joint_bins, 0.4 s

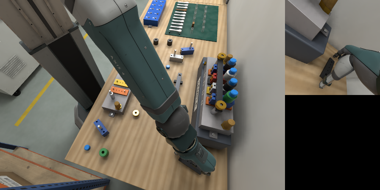R joints 0 99 41 3 -11, 759 5 20, 2 -12 -99, 99 15 0, 65, tips 15 -8 124, 15 101 125, 6 43 74. Torso joints 884. Base. Camera 679 -115 524, -37 34 -86, 73 68 -5

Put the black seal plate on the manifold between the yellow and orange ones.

129 133 121 130 128 172 128 128 128 128 128 128 128 128 128 128 128 128 128
